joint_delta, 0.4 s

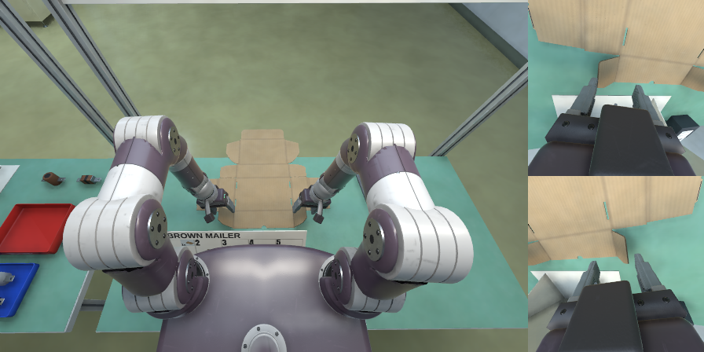R joints 3 9 73 86 47 18 -50, 338 -154 108, 0 23 -97, 2 -97 -23, 65. L joints 4 14 66 90 54 17 -56, 339 157 105, 0 -23 -97, 1 -97 23, 65. Torso joints 876. Base. Head 0 58. Camera 11 0 877, 53 0 -85, 0 -100 0

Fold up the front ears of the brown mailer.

R503506493504489494507500 L502507490505490495508500 B500500500 E500499
